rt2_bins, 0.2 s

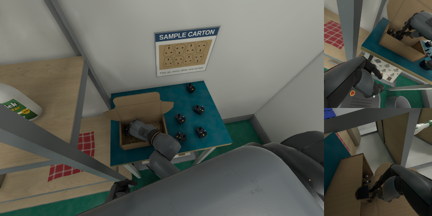R 428 -18 887, 71 -5 -71, 46 80 40, 0, tips 17 37 124, 24 52 125, 6 44 67, -13 41 59. L 189 68 819, -6 -83 -55, -85 -24 47, 4, tips 17 -32 123, 25 -61 125, 6 -44 75, -13 -40 67. Base. Head -21 57. Camera 115 -24 1491, 51 -19 -84, -35 -94 0

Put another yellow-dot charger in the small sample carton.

0 130 128 116 128 128 128 255 128 128 128 128 128 128 128 128 128 128 128 128 128 128 128 128 128 128 243 128 128 128 128 128 128 128 128 128 128 128 128 128 128 128 128 128
